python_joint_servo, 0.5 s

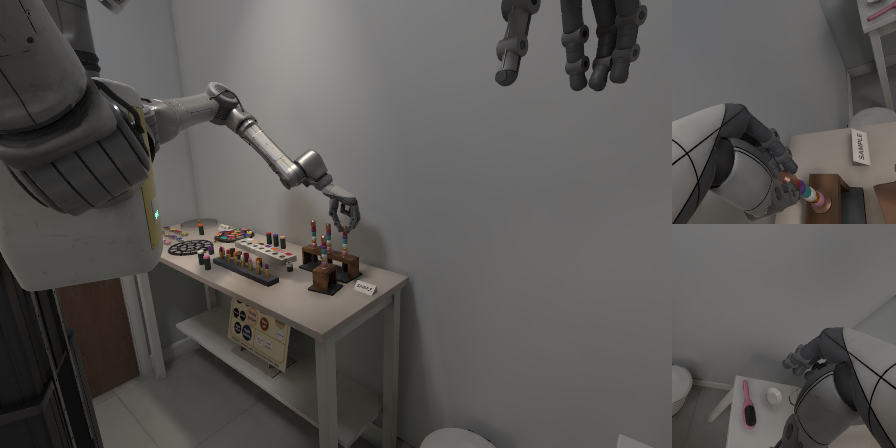R joints 26 126 -6 120 111 -59 34, 499 -454 1338, 0 0 -100, 100 0 0, 104, tips 9 -10 133, 25 112 135, 7 113 135, -11 113 131. L joints 89 74 -120 111 48 -16 55, 646 301 971, 0 0 -100, -84 54 0, 9, tips 17 -39 134, 25 -65 135, 7 -65 135, -11 -46 60. Torso joints 784. Base. Camera 169 -697 1298, 39 88 -27, 91 -42 -2
right.servo_j([0.446, 2.195, -0.100, 2.096, 1.940, -1.024, 0.586])
right.gripper.move(0.104)
right.move_thumb(0.009, -0.010, 0.133)
right.move_index(0.025, 0.112, 0.135)
right.move_middle(0.007, 0.113, 0.135)
right.move_ring(-0.011, 0.113, 0.131)
left.servo_j([1.559, 1.299, -2.097, 1.938, 0.837, -0.272, 0.960])
left.gripper.move(0.009)
left.move_thumb(0.017, -0.039, 0.134)
left.move_index(0.025, -0.065, 0.135)
left.move_middle(0.007, -0.065, 0.135)
left.move_ring(-0.011, -0.046, 0.060)
torso.move(0.784)
base.move(0.000, 0.000, 0.000)

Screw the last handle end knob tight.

right.servo_j([0.447, 2.194, -0.100, 2.095, 1.939, -1.026, 0.586])
left.servo_j([1.440, 1.312, -1.932, 1.997, 0.667, -0.534, 1.289])
left.gripper.move(0.012)
left.move_thumb(0.017, -0.038, 0.133)
